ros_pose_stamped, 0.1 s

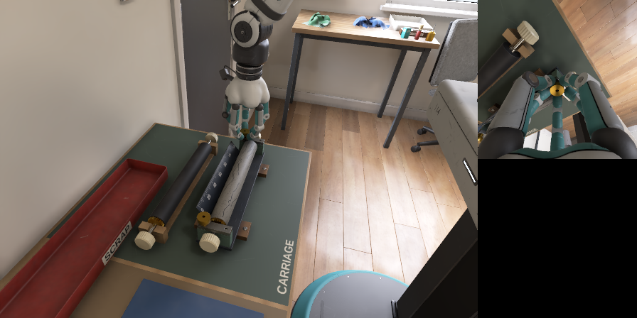R 539 -118 82, 0 0 -100, -100 3 0, 24, tips 0 -20 147, 18 -6 147, 12 17 146, -12 16 146, -19 -6 147. Base. Camera 395 515 495, 19 -77 -61, -96 -27 4
pose: {position: {x: 0.5391, y: -0.1177, z: 0.0821}, orientation: {x: 0.696, y: -0.718, z: 0.002, w: 0.001}}
gripper: {position: 0.0241}
thumb: {thumb_x: 0.0000, thumb_y: -0.0196, thumb_z: 0.1470}
index: {index_x: 0.0184, index_y: -0.0058, index_z: 0.1471}
middle: {middle_x: 0.0119, middle_y: 0.0165, middle_z: 0.1464}
ring: {ring_x: -0.0118, ring_y: 0.0165, ring_z: 0.1465}
little: {little_x: -0.0188, little_y: -0.0058, little_z: 0.1471}
base: {forward: 0.0000, left: 0.0000, turn_left: 0.000}

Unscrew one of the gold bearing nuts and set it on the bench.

pose: {position: {x: 0.5387, y: -0.1177, z: 0.0820}, orientation: {x: 0.696, y: -0.718, z: 0.002, w: 0.001}}
gripper: {position: 0.0143}
thumb: {thumb_x: 0.0000, thumb_y: -0.0129, thumb_z: 0.1432}
index: {index_x: 0.0087, index_y: -0.0031, index_z: 0.1412}
middle: {middle_x: 0.0071, middle_y: 0.0092, middle_z: 0.1420}
ring: {ring_x: -0.0070, ring_y: 0.0091, ring_z: 0.1421}
little: {little_x: -0.0091, little_y: -0.0032, little_z: 0.1414}
